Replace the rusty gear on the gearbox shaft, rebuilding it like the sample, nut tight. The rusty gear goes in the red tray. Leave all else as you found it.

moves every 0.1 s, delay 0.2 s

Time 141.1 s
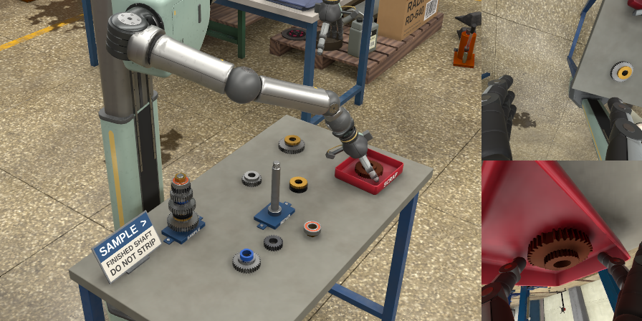C534 R604802688552583518483489598101t500440645i523601630m500558647r477601631e501711652 L576737783500600500457500410126t500576645i523426647m500426647r477426647e532656841

R498493500t500496500m500504500
R496486501t500493500m500507500
R489478505499499499500t500492500m500508500e500485488
R480475511499498499500
R470479518499498500500
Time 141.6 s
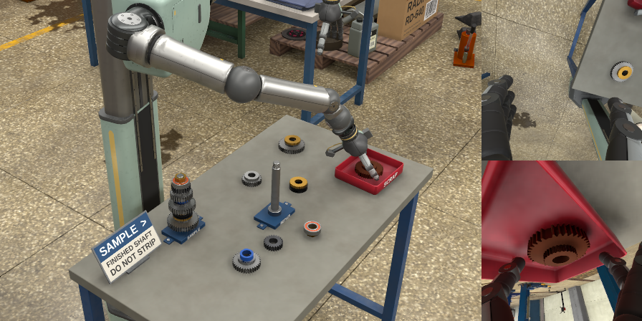C534 R603798689552583518483490598110t500435645i523601630m500563647r477601631e500707648 L576737783500600499457500410126t500576645i523426647m500426647r477426647e532656841

R462486523498497500500
R458493526498496499500
R457498526498496500500e495497490
R457502527498497500500e497498494
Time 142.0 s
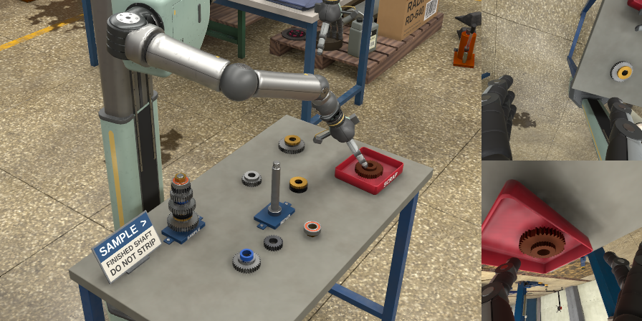C534 R592791696552583518480492598118t500432645i523601630m500567647r477601631e498703641 L576737783500600500457500410126t500576645i523426647m500426647r477426647e532656841

R458504527498497500500e498502497
R457505527498496500500e499505500
R457504526498496500500e500506502
R458504526498497500500e502506505
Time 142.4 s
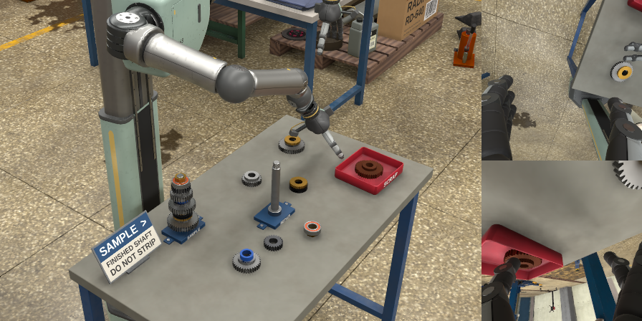C534 R574791707552584518475495597118t500431645i523601630m500567647r477601631e496702637 L576737783500600499457500410126t500576645i523426647m500426647r477426647e532656841

R458504526498497499500e503507508
R461504525498496499500e504506509
R465504521e504506510
R476502514499498500500e503505508
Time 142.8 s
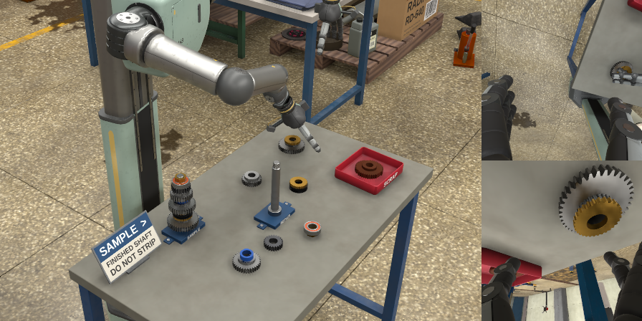C534 R556793719552584518470499595118t500431645i523601630m500567647r477601631e496705639 L576737783500600500457500410126t500576645i523426647m500426647r477426647e532656840

R485501509
R492500504
hold
hold
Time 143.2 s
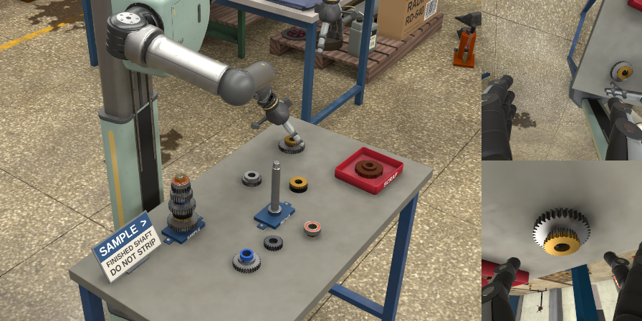C534 R545795726552584518467500594118t500431645i523601630m500567647r477601631e498707642 L576737783500600499457500410126t500576645i523426647m500426647r477426647e532656840

hold
hold
hold
R500500499
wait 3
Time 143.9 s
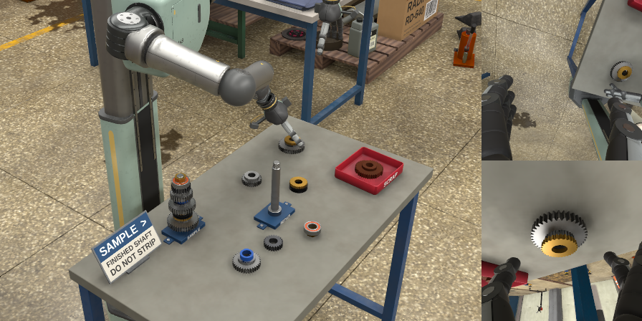C534 R545795726552584518467500594118t500431645i523601630m500567647r477601631e498707642 L576737783500600500457500410126t500576645i523426647m500426647r477426647e532656840

R498503500500499500500t500504500m500496500r500502498
R498508500t500506500m500495500
R498514499t500505500m500495500
R498518499500499500500t500503500m500495500r500502498
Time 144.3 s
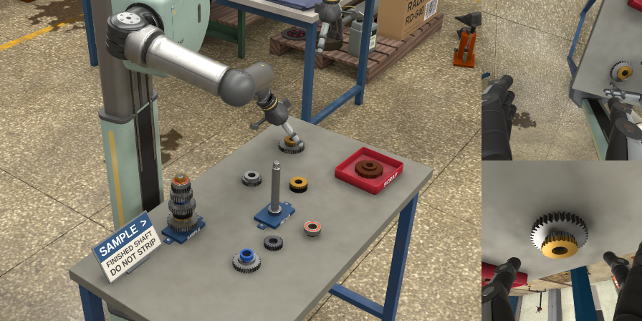C534 R545797726551584518466500594112t500434645i523601630m500564647r477601631e497708642 L576737783500600500457500410126t500576645i523426647m500426647r477426647e532656840

R498516500t500502500m500495500
R498511500m500495500
R499505500t500503500m500495500
Rt500503500m500495500
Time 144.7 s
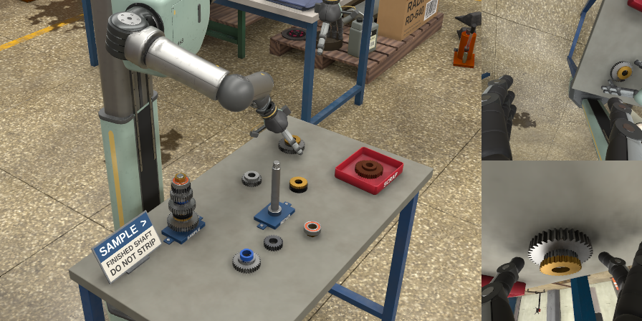C534 R545803726551584519465500594104t500437645i523601630m500559647r477600631e497712642 L576737783500600500457500410126t500576645i523426647m500426647r477426647e532656840

Rt500504500m500495500
Rm500495500
Rt500503499m500495500
Rt500503499m500495500
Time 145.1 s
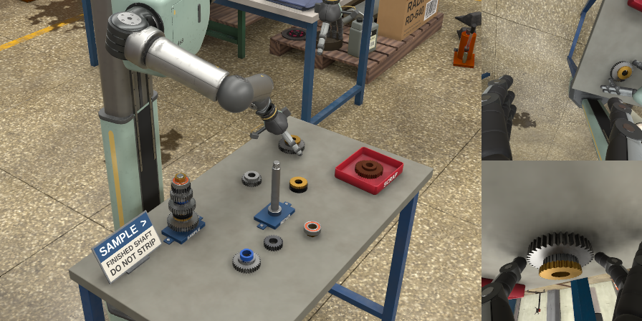C534 R545804726551584519465500594094t500441645i523601630m500553646r477600631e496713643 L576737783500600500457500410126t500576645i523426647m500426647r477426647e532656840

Rt500504500m500495500
Rt500504500m500495500
Rt500505500m500499500
Rt500505500
R498499499500501500500t500505500
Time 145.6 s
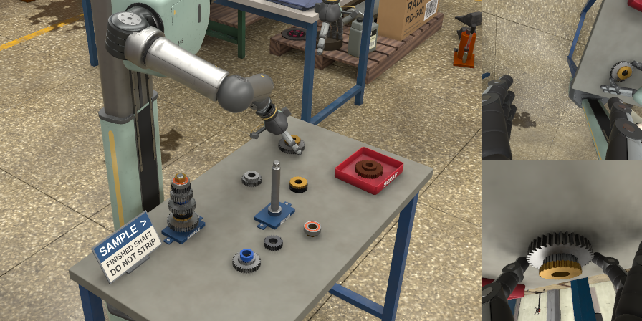C534 R545804726551584519465500594086t500445645i523601630m500548646r477600631e496713643 L576737783500600499457500410126t500576645i523426647m500426647r477426647e532656840

Rt500506501m500488500r500502498
R499499500501501500500t500520499i500498501m500466495r500499500
Rt500533496i500495504m500447485r500496503
Rt500538493i500493506m500445481r500494504
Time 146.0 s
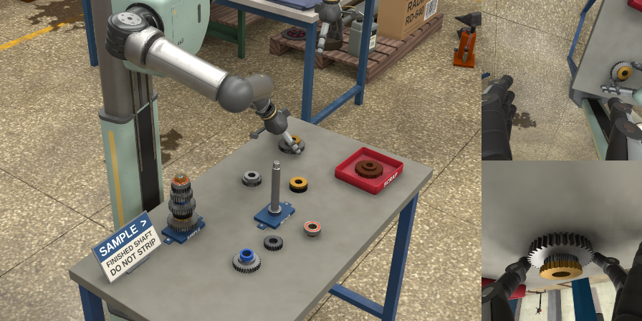C534 R545804726551584518466500594083t500448645i523601630m500549646r477600631e496713643 L576737783500600500457500410126t500576645i523426647m500426647r477426647e532656840

Rt500540493i500494505m500444480r500495504
R499499499i500496503r500497502
R499496499i500496502
R499492499i500497502r500499500
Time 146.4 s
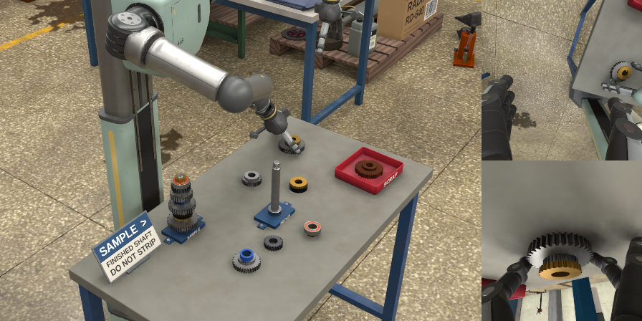C534 R545804726551584518466500594079t500449645i523593637m500546647r477591639e496713643 L576737783500600499457500410126t500576645i523426647m500426647r477426647e532656840

R498479496i500498501r500497502e501488496
R497466491500500499500i500495503r500495503e501479490
R493457480e495474480
R491455469e488471470
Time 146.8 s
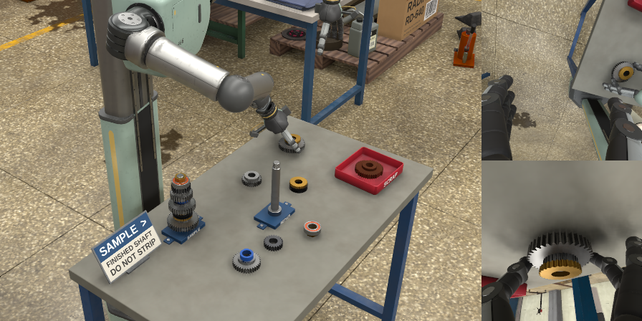C534 R545801725551584518466500594079t500449645i523589640m500546647r477589640e496711641 L577737783500600500457500410126t500576645i523426647m500426647r477426647e532656840

R490461460i500497502r500498501e481471464
R489467456e475473462
R489470453e469474460
R489473453i500500499r500498501
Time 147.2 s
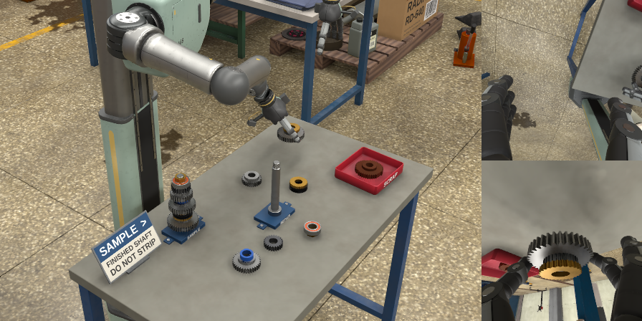C534 R541783711551584518466500594079t500449645i523584643m500546647r477584642e489696625 L576737783500600499457500410126t500576645i523426647m500426647r477426647e532656840

R489475453
R489475452
R488475452i500496502r500498501
R488475452i500494503e452484473 Le502499497
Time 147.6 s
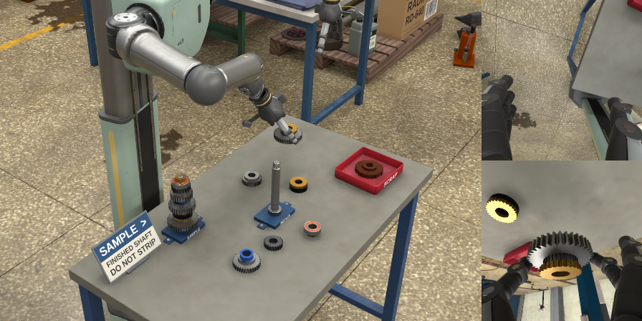C534 R538773693551584519466500594079t500449645i523583643m500546647r477583643e476690612 L576737783500600499457500410126t500576645i523426647m500426647r477426647e532656841

R489474451e450485476
R489475451e451488481
R488476453e453490486
R489475451e452493489
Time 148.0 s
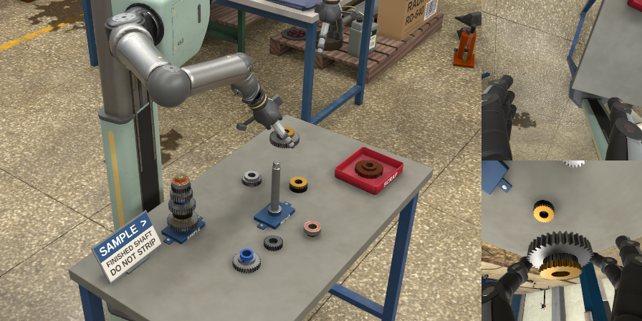C534 R533762669551584519466500594079t500449645i523578645m500546647r477581644e449683597 L576737783500600500457500410126t500576645i523426647m500426647r477426647e532656841

R489475450e454493493
R488479451
R489486454
R491493457499500500500
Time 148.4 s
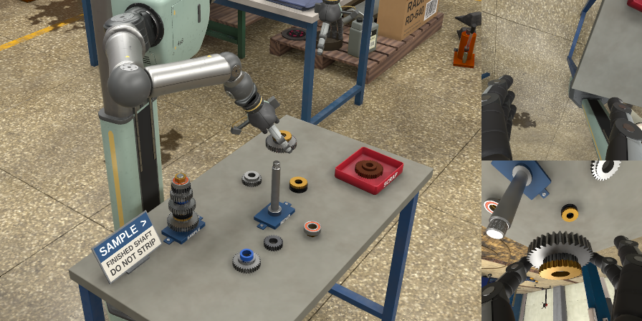C534 R528753648551584519466499594079t500449645i523578645m500546647r477581644e428680593 L576737783500600500457500410126t500576645i523426647m500426647r477426647e532656841

R493503473
R496508488
R498505498
hold
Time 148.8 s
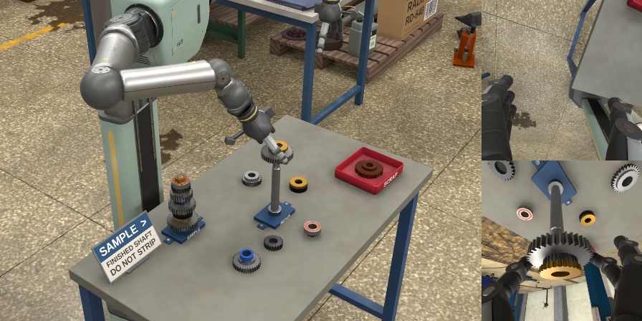C534 R525753633551584519466500594079t500449645i523578645m500546647r477581644e420683593 L576737782500600500457500410126t500576645i523426647m500426647r477426647e532656840

hold
hold
hold
hold
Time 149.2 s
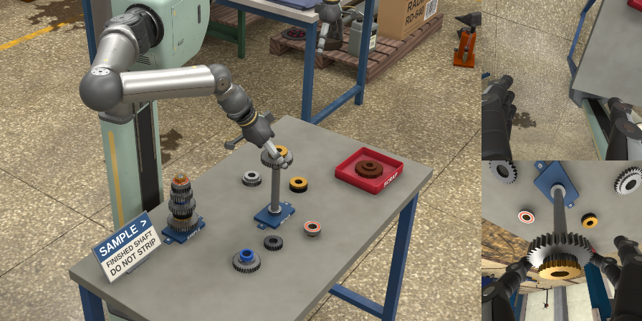C534 R525754632551584519466500594079t500449645i523578645m500546647r477581644e419683593 L576737783500600500457500410126t500576645i523426647m500426647r477426647e532656841

R499497501
R499497502
hold
hold
hold
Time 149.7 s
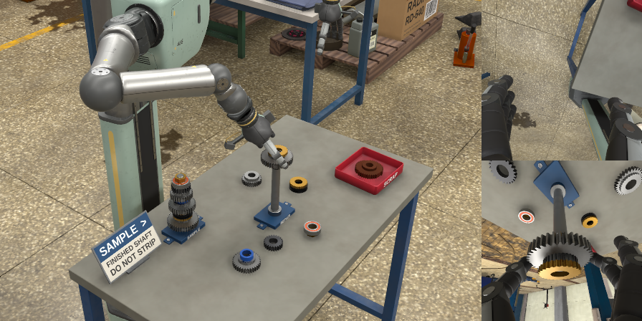C534 R526754633551584518466500594079t500449645i523578645m500546647r477581644e420683593 L576737782500600500457500410126t500576645i523426647m500426647r477426647e532656841

R498501501
R498505501
R498509501
R498510500
R498511500
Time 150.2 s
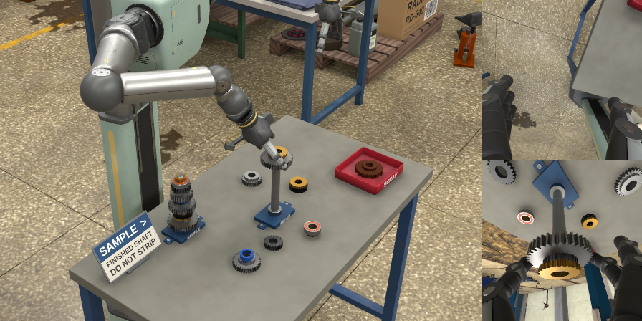C534 R525756633551584518466500594079t500449645i523578645m500546647r477581644e420684593 L576737783500600500457500410126t500576645i523426647m500426647r477426647e532656841

R498512500
R498518501
R498528501e506507500
R499536500e507509499
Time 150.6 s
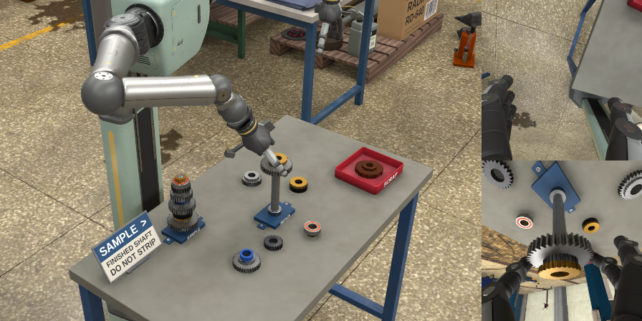C534 R525761633551584519466500594079t500449645i523578645m500546647r477581644e420685593 L576737783500600500457500410126t500576645i523426647m500426647r477426647e532656841

R499543500500500499500e509513500
R499546501
R499542501
R499534500
